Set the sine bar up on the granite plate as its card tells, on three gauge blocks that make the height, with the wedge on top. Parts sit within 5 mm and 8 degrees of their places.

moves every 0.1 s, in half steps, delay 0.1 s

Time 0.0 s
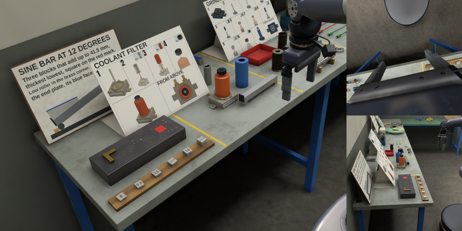C534 R570633461500600501426500432110e594547386

hold
B502498500
B508493499
B516486498
B524480498
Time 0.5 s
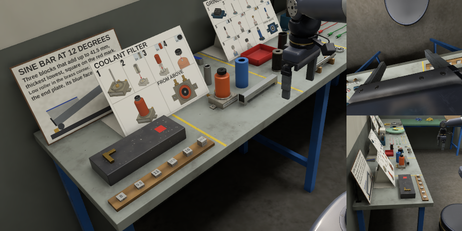C534 R570633464500600501426501433110e594547387

B531474497
B537468496
B542463496
B545460496
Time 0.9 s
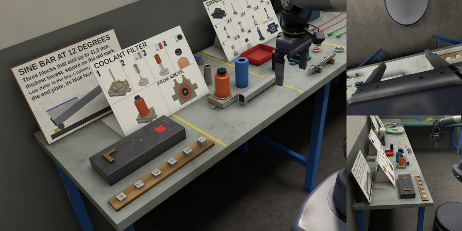C534 R570633483500600501426500433110e593547405

B549458495
B550457494
B550457495
B549457495
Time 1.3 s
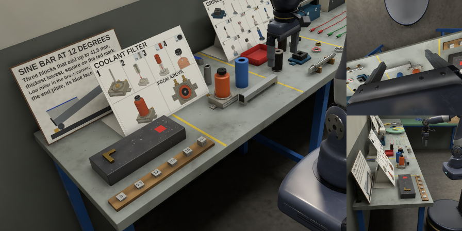C534 R571633512500600501425500434110e593547433

B547459495
B544462496
B538467496
B533472496
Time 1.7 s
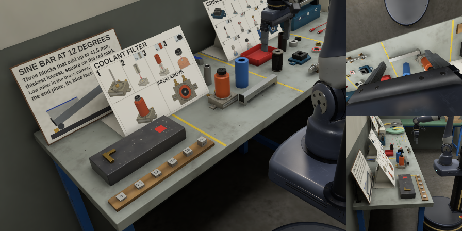C534 R573633539500600500424500435110e593547460

B526478497
B518484499
B510491499
hold
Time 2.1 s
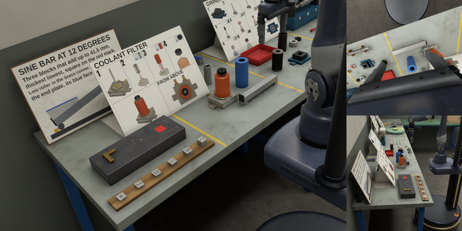C534 R574634553500600500423500436110e593547476

hold
hold
hold
R492504492500498500460
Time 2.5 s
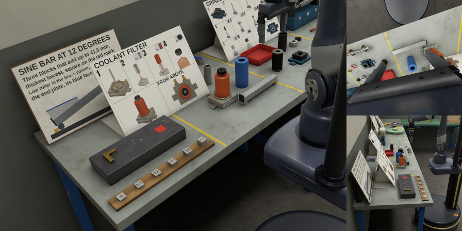C534 R574633553500600501423500436110e593547477

R482510482500494500460
R466518464500486500460
R450526452500478500460
R436534440500470500460
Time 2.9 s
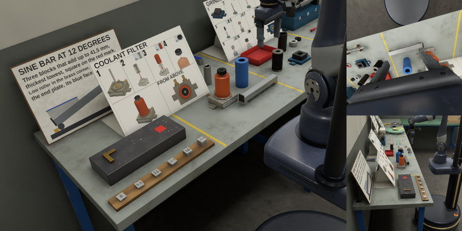C534 R568637548500600501428501430083e594547475

R431538433500462500465
R430538432501456502500
R430538432499452503500
R430538432498450501500
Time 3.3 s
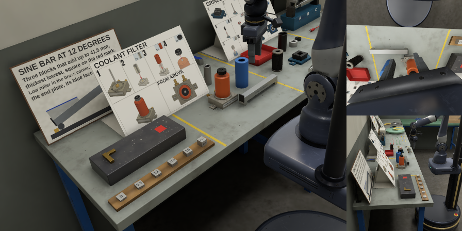C534 R553645533500600501452501412047e594547472

R428538432500446500500
R428538432500444500500
R430540430498444501500
R428540432499444503500
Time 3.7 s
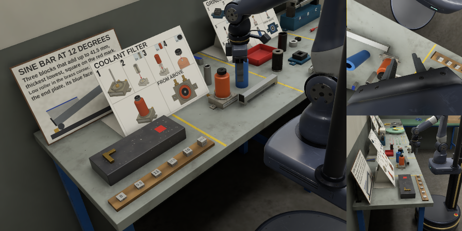C534 R537653518501600501491502400044e591547474

R429538434499444503500
R430538432498446501500
R430540432498450501500
R428540432498452501500
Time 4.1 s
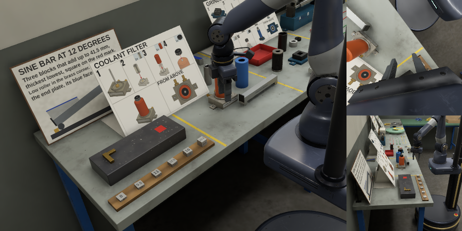C534 R522662503501600501531501405044e581548477

R429540434498456501500
R436542440499464503500
R443544446499470503500
R456542458498480501500
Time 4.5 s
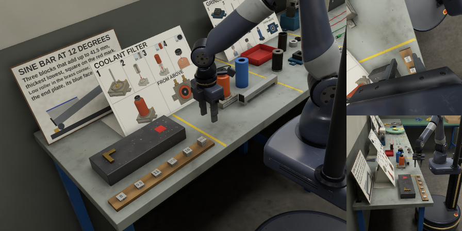C534 R507671489500600501559501419044e566552477

R468540470498488501500
R483532485
R494520496501498502500
R499508498
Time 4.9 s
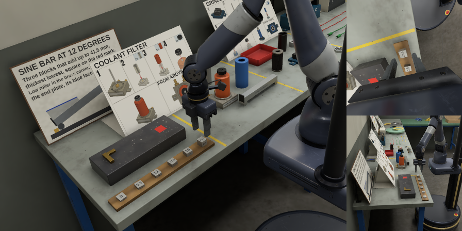C534 R501679484500600501565500424044e555556476

hold
hold
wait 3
R503498503
hold
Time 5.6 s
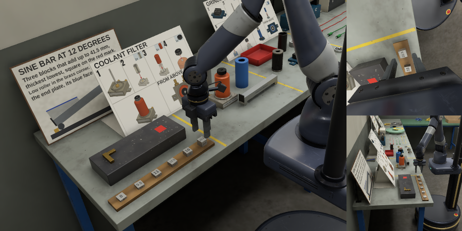C534 R501680484500600501565501424044e554557476

hold
hold
R502512504
R501526508498500501500
R501536508
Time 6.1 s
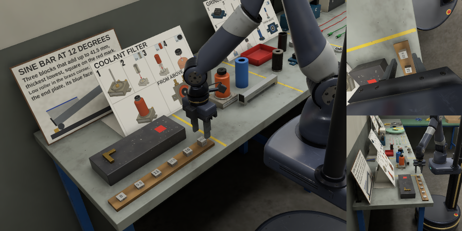C534 R501682484500600501565501424044e554557476

R502540504
R503534501
R503522501500500500468
R503510501
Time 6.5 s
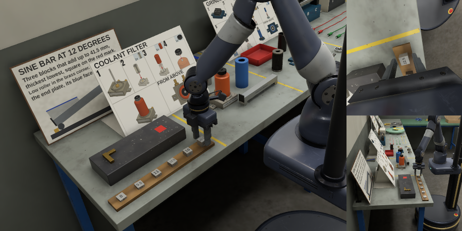C534 R501689485500600500565500424044e547561478

hold
R502500499
hold
hold
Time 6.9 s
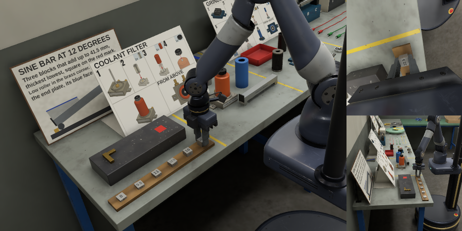C534 R501690485500600500565500424023e546562478

R503500501
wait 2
R503488501
R499474503
R488456507
R475446513
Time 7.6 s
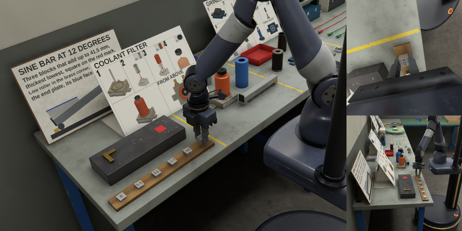C534 R501687485500600500565500424023e548560478

R452452520
R430466529
R418476536500502500500
R412480539
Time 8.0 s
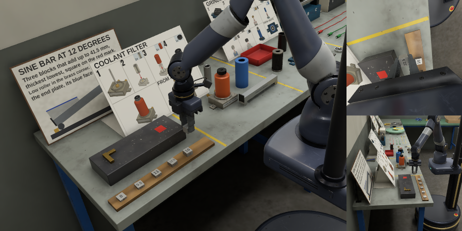C534 R488678490500600500565500424023e548560479

R418482536
R427486533
R444498526
R460512519
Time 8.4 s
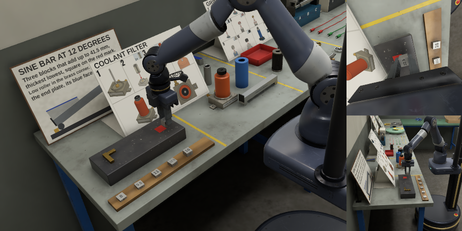C534 R471674498500600500564500424023e539567483

R479516511501502502500
R493514503
R500506500
hold
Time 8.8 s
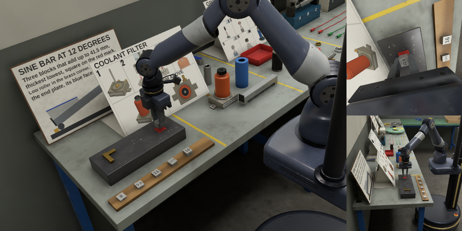C534 R466678500500600500564501423023e534572485

hold
R504504500
R504510500
R503510501
R503508501
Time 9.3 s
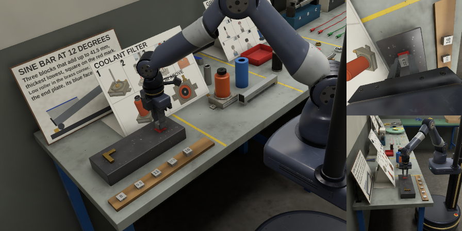C534 R466679500499600500564501423023e533572485

R503504501
R503502501500500500521
R502502499
hold
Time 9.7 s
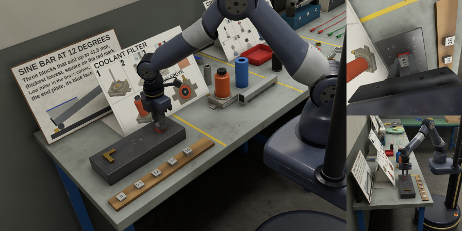C534 R466681500500600500564501423024e533573485

hold
hold
hold
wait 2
R503488501
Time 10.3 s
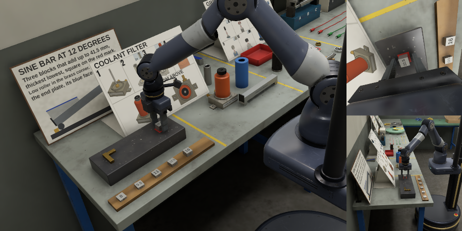C534 R466681500500600500564501423044e532573485

R502474499
R502458488
R499452472
R498464449
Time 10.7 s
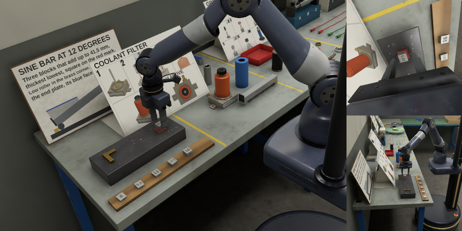C534 R466675498499600500564501423044e535571484

R496482428
R498500412500498500500
R497508404
R495510400
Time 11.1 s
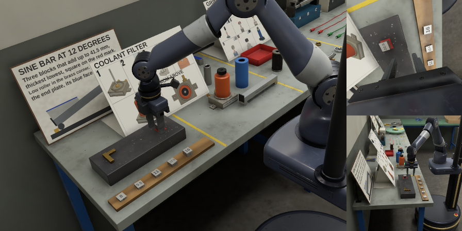C534 R465672482499600501564501424044e536569477

R496512402
R497514410498498501500
R498516416
R498524438
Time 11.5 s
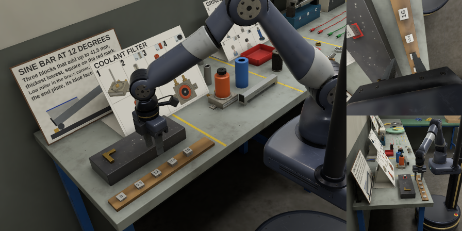C534 R464675461499600500565501424044e534570467

R499530461
R501526482
R502516495
R503508501
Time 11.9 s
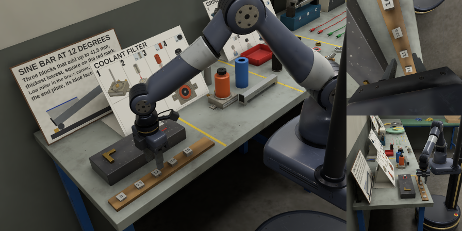C534 R463681453499600500565501424044e531574462

hold
hold
R500510500
R500524500
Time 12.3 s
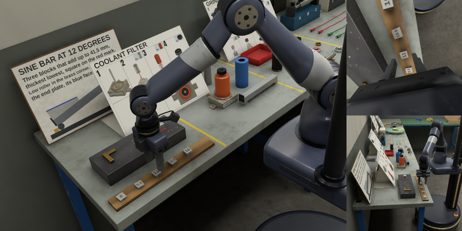C534 R463682453499600500565501424044e531574462

R501534502
R501536502
R501528502
R503518501500500500468
